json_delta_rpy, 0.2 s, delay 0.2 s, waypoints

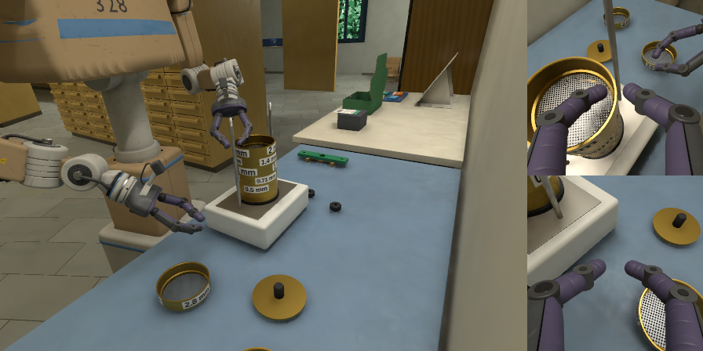R 295 -185 105, 74 32 -59, 41 -91 2, 18, tips 0 -17 146, 0 17 146. L 320 -18 229, 38 -74 -55, -90 -42 -5, 15, tips 0 16 146, 0 -15 147. Base. Camera 617 -617 461, -31 84 -44, 95 32 -6

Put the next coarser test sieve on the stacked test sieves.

{"right": {"position": {"x": -10.2, "y": -46.3, "z": -30.1}, "rotation": {"roll": -3.8, "pitch": 0.3, "yaw": -3.0}, "thumb": {"thumb_x": 0.0, "thumb_y": 0.8, "thumb_z": 0.0}, "index": {"index_x": 0.0, "index_y": 0.1, "index_z": 0.0}}, "left": {"position": {"x": -2.5, "y": 29.4, "z": 33.1}, "grip": 0.43, "thumb": {"thumb_x": 0.0, "thumb_y": 21.2, "thumb_z": 0.0}, "index": {"index_x": 0.0, "index_y": -22.1, "index_z": 0.0}}, "base": {"forward": -0.1, "left": -0.1, "turn_left": 0.0}}
